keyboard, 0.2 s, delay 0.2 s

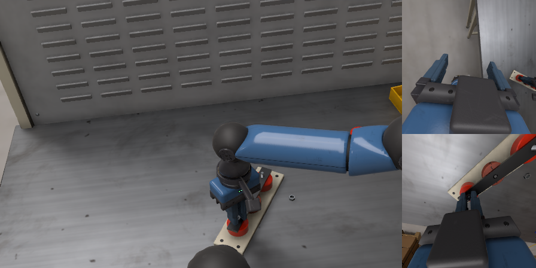R -5 939 734, 0 100 0, 84 0 54, 12. L -136 719 352, -49 86 13, 20 -4 98, 94. Base. Camera 1002, -6 68 73, 100 9 0

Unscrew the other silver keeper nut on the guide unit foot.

R> q25 x12
